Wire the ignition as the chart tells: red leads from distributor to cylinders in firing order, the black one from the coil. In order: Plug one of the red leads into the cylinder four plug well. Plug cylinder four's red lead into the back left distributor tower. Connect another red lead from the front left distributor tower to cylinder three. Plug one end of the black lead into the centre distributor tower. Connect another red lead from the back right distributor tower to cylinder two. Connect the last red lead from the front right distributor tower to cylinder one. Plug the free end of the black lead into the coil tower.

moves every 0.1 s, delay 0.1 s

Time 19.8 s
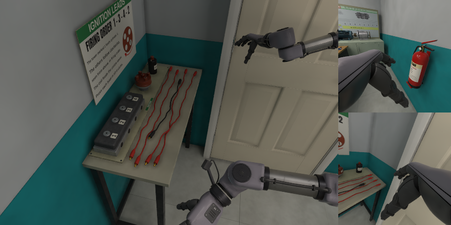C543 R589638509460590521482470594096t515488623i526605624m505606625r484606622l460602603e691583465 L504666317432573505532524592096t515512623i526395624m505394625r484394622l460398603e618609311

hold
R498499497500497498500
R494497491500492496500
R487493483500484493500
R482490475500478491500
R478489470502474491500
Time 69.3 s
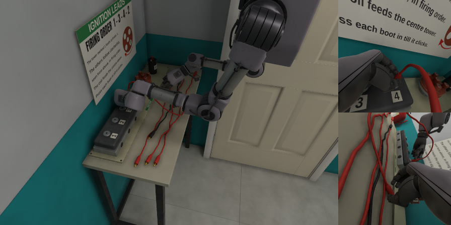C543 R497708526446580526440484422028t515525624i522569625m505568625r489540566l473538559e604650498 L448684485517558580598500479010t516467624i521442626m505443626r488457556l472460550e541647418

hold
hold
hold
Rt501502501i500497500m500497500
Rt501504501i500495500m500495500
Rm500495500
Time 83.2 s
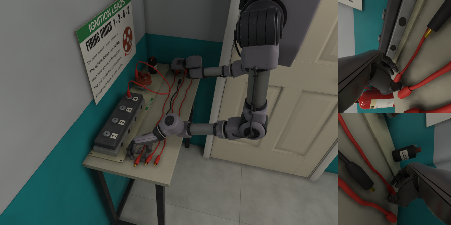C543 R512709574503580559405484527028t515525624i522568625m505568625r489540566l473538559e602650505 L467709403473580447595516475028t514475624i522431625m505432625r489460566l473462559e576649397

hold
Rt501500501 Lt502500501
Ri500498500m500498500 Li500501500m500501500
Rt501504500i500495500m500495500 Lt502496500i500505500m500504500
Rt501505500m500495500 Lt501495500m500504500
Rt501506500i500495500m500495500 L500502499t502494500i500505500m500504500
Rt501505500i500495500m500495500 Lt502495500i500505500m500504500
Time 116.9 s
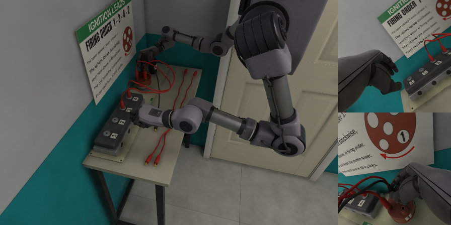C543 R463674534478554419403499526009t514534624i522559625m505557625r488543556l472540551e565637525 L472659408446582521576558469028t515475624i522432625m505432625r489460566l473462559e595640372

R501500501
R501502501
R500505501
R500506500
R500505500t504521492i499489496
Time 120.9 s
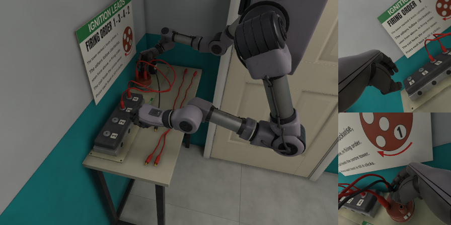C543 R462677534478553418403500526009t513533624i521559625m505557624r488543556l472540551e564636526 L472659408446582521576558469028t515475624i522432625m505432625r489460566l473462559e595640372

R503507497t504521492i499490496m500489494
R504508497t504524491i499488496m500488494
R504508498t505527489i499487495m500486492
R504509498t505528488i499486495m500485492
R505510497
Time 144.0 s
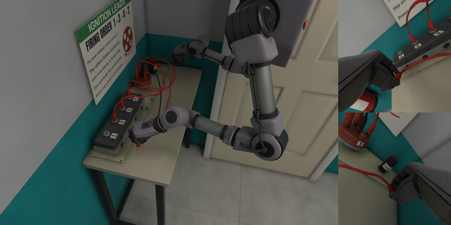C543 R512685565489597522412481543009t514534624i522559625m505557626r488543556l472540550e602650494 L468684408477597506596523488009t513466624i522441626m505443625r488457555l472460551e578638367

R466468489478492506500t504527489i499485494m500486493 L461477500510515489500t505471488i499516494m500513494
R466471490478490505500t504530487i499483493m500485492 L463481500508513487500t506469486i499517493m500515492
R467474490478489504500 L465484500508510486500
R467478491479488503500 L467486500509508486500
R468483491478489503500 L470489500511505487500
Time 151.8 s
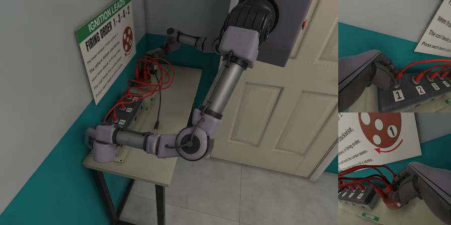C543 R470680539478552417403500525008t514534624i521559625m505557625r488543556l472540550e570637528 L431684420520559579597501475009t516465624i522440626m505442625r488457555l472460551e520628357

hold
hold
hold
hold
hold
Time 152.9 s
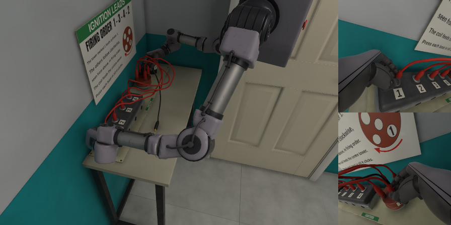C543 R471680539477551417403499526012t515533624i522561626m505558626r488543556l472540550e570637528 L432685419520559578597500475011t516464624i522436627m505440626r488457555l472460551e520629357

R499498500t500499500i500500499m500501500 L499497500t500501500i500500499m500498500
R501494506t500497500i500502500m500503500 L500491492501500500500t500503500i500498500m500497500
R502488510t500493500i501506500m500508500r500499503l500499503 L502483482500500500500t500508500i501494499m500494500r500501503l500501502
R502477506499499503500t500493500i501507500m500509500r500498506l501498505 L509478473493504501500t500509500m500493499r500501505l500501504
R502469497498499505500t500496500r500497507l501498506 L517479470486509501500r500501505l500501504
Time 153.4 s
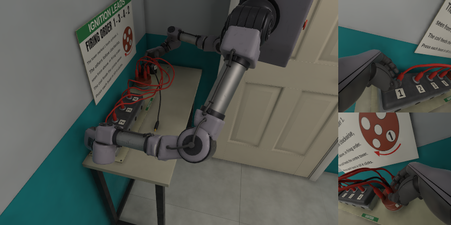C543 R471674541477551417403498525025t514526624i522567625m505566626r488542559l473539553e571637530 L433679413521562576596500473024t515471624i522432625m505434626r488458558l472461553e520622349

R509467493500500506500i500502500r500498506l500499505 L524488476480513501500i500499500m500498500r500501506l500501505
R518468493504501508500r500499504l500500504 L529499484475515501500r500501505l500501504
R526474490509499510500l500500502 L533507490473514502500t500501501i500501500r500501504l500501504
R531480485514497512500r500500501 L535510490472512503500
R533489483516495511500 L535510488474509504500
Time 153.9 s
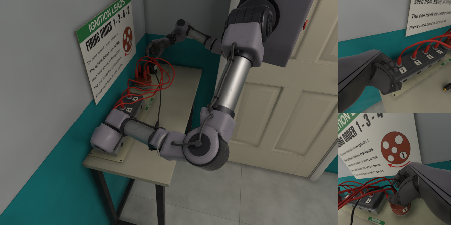C543 R480660537470556423405480523028t514525624i522569625m505568626r489540565l473538559e585644524 L449679403532587536588487455029t515475624i522431625m505432626r489460565l473462559e524611337

R535495486518494510500r500500501 L536510488475506505500r500500501
R537500489519493509500l500500501 L538511488478502506500
R537503489518492508500 L537511488481498507500
R537504485518491508500 L538511486484492508500
R535504480517491508500 L537511486487487508500
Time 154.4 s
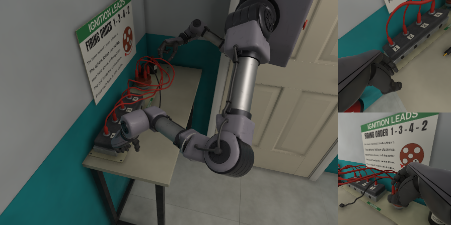C543 R499660530468574441408460501028t514525624i522569625m505568626r489540566l473538560e605649519 L467685395522597501590480462028t515475625i522432625m505432626r489460566l473462559e540613334

R533503472516490509500 L537511485489481509500
R532502466515490510500 L537512484492476509500
R529501464512491511500 L535511485494473509500
R528500462510493511500 L533510486494471509500
R527500461508494510500 L531510488493471509500
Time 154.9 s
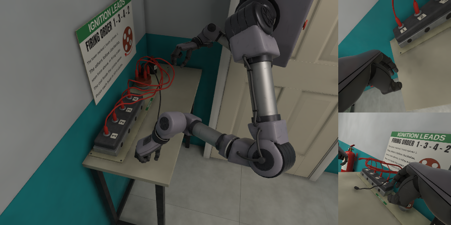C543 R515661514461580455419447476028t514525624i522569625m505568626r489540566l473538560e621649503 L485690387508599494600492505028t515475625i522432625m505432626r489460566l473462559e572625345

R526500461507495509500 L530511488492471509500
R525500462505497508500 L529511489490473508500
R523500466503499507500 L527510490489476507500
R519500473502500505500 L523509493489481506500
R514500479501500504500 L518508495490487504500
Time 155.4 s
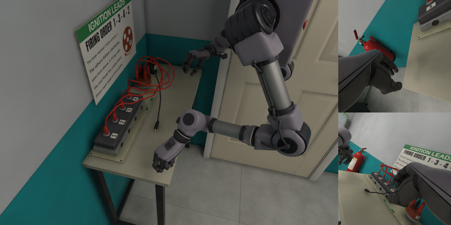C543 R527661498452579461427440468028t514525624i522569625m505568626r489540566l473538560e630645482 L498694382500598481589509546028t515475625i522432625m505432626r489460566l473462559e591632366

R507500488 L509505497494493502500
L503502499
hold
R500500500
hold
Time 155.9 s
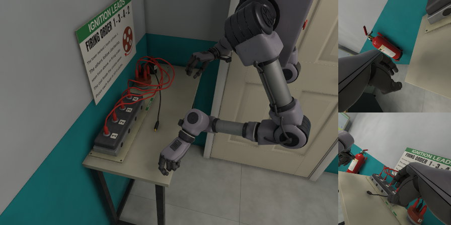C543 R529661493450577461429438467028t514525624i522569625m505568626r489540566l473538560e633642474 L502695380500596474584515553028t515475625i522432625m505432626r489460566l473462559e596633375

hold
hold
R500500499
hold
hold
hold
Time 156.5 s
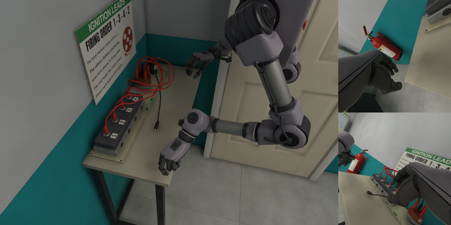C543 R529661493450577461429438467028t514525624i522569625m505568626r489540566l473538560e633642473 L502695380500596474584514553028t515475625i522432625m505432626r489460566l473462559e596633375

hold
B499500494
B499500484
L500500500 B498500472
B497500461
B495501451
B495501441
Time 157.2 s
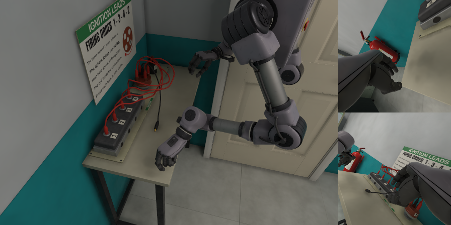C543 R534660498447577466426438474028t514525624i522569625m505568626r489540566l473538560e637642468 L497695388497596474588514545028t515475625i522432625m505432626r489460566l473462559e589633373

B494501434
B494500426
B493500421
B493501418
B493501418
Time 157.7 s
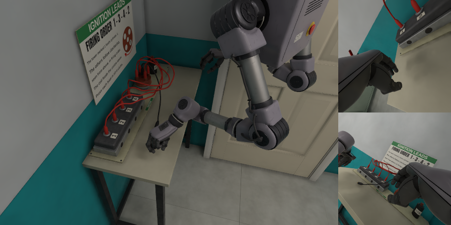C543 R552660508440577480422438494028t514525624i522569625m505568626r489540566l473538560e643642452 L487695411491596475597514521028t515475625i522432625m505432626r489460566l473462559e572633374

B493501419
B494501422
B494501425
B494500431
B495500440
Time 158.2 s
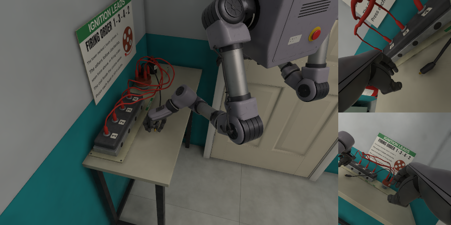C543 R571661514437577496423438514028t514525624i522569625m505568626r489540566l473538560e645642438 L484695437485596478599514495028t515475625i522432625m505432626r489460566l473462559e558633378

B496500448
B496500456
B497500468
B498500481
B499500491
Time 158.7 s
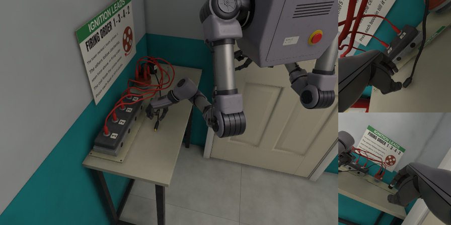C543 R584661514437577508427438527028t514525624i522569625m505568626r489540566l473538560e644642427 L485695454481596481596514478028t515475625i522432625m505432626r489460566l473462559e548633384

hold
hold
hold
hold
L500505499
L500510498499499500500
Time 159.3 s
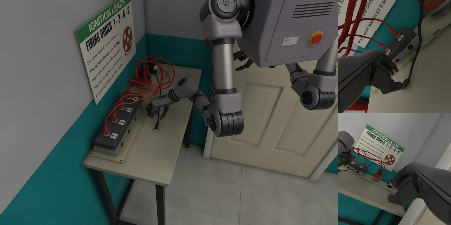C543 R586661514437578509427438528028t514525624i522569625m505568626r489540566l473538560e644642426 L486696455481596482596514476028t515475625i522432625m505432626r489460566l473462559e547633384

L499516497
L499520497499498501500
L500519497
L501516498499499500500
L500511500
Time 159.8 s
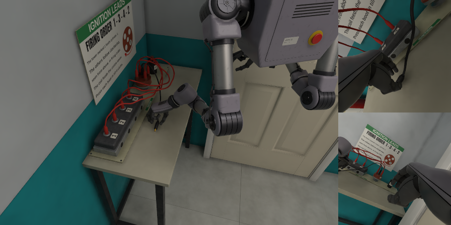C543 R586661514437578509427438528028t514525624i522569625m505568626r489540566l473538560e644642426 L486705454481596479597515478028t515475625i522432625m505432626r489460566l473462559e547635386

L499507500
hold
hold
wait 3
L501500500
hold
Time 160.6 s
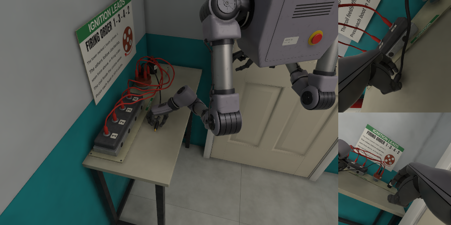C543 R586661514437577509427438528028t514525624i522569625m505568626r489540566l473538560e644642426 L485707454481596479597514478028t515475625i522432625m505432626r489460566l473462559e546635387

hold
hold
Lt500497500i500502500m500502500
Lt500494500i500505500m500505500
Lt500494500m500506500
Lt500495500i500505500m500506500
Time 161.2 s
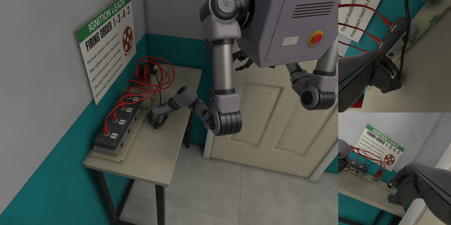C543 R586661514437578509427438528028t514525624i522569625m505568626r489540566l473538560e644642426 L486707454481596479597514478021t515471625i522435625m505435626r489460566l473462559e547635387

Lt500495500i500505500m500506500
Lt500495500i500505500m500506500
Lt500499500i500501500m500506500
Lt501484494i499507497m500507496r500500499l500500499
Lt503468486i499515494m500513492r500500497l500500497
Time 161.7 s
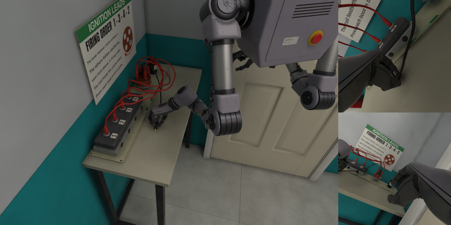C543 R586661514437577509427438528028t514525624i522569625m505568626r489540566l473538560e644642426 L486707454481596479597514478012t515467625i522440625m505442626r489460566l473462559e547635387

Lt505458477i498520491m500518488
Lt506461478i498521491r500500497l500500498
Lt506461479m500520489r500500497l500500498
Li498522491r500500497l500500498
L501495503501500500500r500500497l500500498
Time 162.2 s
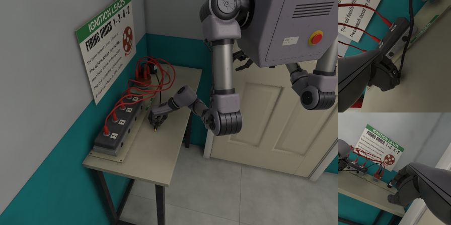C543 R586661514437577509427438528028t514525624i522569625m505568626r489540566l473538560e644642426 L486707454481596479597514478009t514464624i522439625m505441626r489460561l473462556e547635387

L503485510503499500500
L511477520507497501500t508463480m500521488r500499497l500499498
L524473533514493502500
L526471542519493505500
L513466548521497511500r500499499l500499498
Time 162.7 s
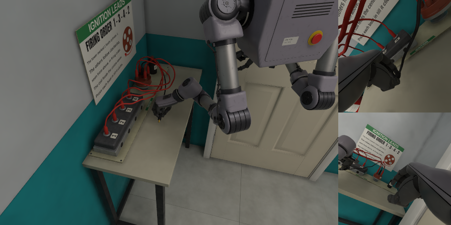C543 R585661514437577509427438528028t514525624i522569625m505568626r489540566l473538560e644642426 L492697465480598492597519487009t514464624i522439626m505441626r488459557l473461553e555636390

L496463548520501515500
L489460550520503517500
L489459553520503517500
L490460554521502514500
L489462557523499511500
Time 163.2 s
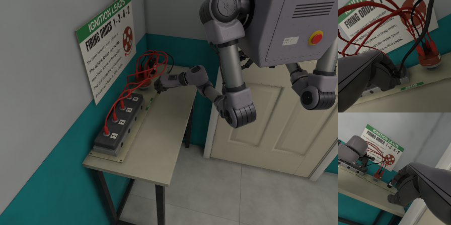C543 R586661514437578509427438528028t514525624i522569625m505568626r489540566l473538560e643642426 L489676492455586525588547497009t514464624i522439626m505441626r488458557l472461551e563640402

L489468558525496507500
L488473562526494503500
L486480565526491499500
L485486566525490495500
L486490567524490491500
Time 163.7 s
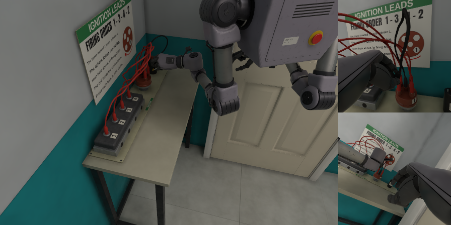C543 R586661514437578509427438528028t514525624i522569625m505568626r489540566l473538560e643642426 L481661528444562555583545533009t514464624i522439626m505441626r488458557l472461551e554649433

L487493567521491486500
L489496564518494481500
L493501558515497479500
L498508549511498483500
L501512536506500489500
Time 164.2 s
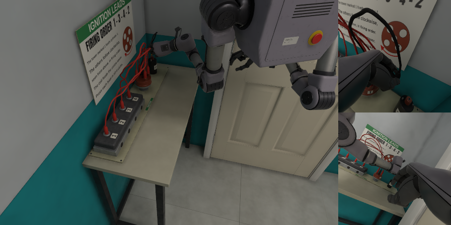C543 R586660515437577509427438528028t514525624i522569625m505568626r489540566l473538560e643642426 L477660561455557568586507551009t514464624i522439626m505441626r488458557l472461551e545645465

L501512524503500494500t508463480i498523490r500499499l500499500
L500509513502500497500
L500504506
hold
hold
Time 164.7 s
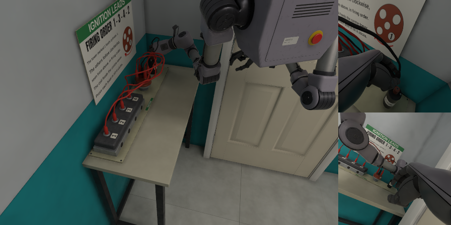C543 R586661514437578509427438528028t514525624i522569625m505568626r489540566l473538560e644642426 L477664568458557570586500551009t515464624i522439626m505442626r488457556l472460551e543643470

L500500499
L500501500
L498505504
L497509508
L496510510
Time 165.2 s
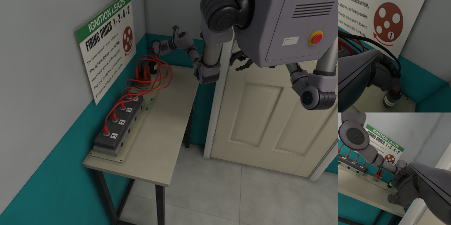C543 R586661514437578509427438528028t514525624i522569625m505568626r489540566l473538560e644642426 L477665569458557570586500551009t515464624i522439626m505442626r488457556l472460551e543643471

L497510509
L498507507
L498506504
L499506502
L500506500
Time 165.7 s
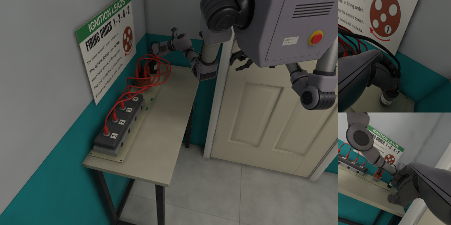C543 R586661514437578509427438528028t514525624i522569625m505568626r489540566l473538560e644642426 L475669572458557570586500551009t515464624i522439626m505442626r488457556l472460551e540641475

L500505500
L500505500
hold
L500504501
hold
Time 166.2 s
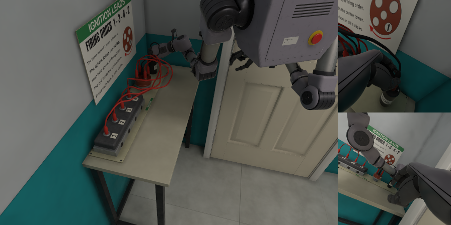C543 R585661514437577509427438528028t514525624i522569625m505568626r489540566l473538560e644642426 L475671572458557570586500551009t516464624i522439626m505442625r488457556l472460551e540641475

L500504502
L500505502t506463481i498524489m500520488
hold
hold
hold
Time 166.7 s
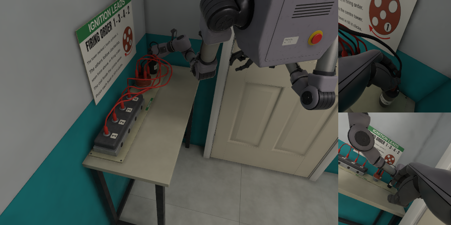C543 R585661514437577509427438528028t514525624i522569625m505568626r489540566l473538560e644642426 L475671573458557570586501551009t517464624i522439626m505442625r488457556l472460551e539641475

L500502500
L500499499
L500497500
L500495501
L500495501
L500498500
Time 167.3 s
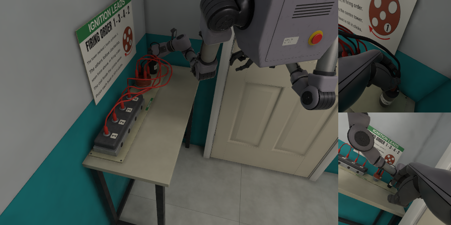C543 R586661514437577509427438528028t514525624i522569625m505568626r489540566l473538560e644642426 L475670573458557570586500551009t516464624i522439626m505442625r488457556l472460551e539641475

hold
hold
hold
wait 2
L501500499t504464481
L503500498
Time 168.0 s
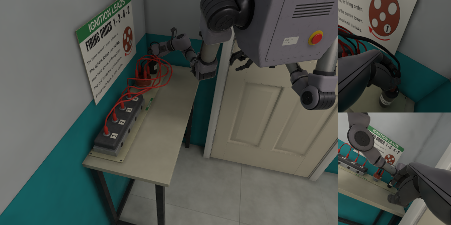C543 R586661514437577509427438528028t514525624i522569625m505568626r489540566l473538560e644642426 L475669573458557570586500551009t516464624i522439626m505442625r488457556l472460551e540641475

L504500497
hold
L501502499
L500505500
L500506500
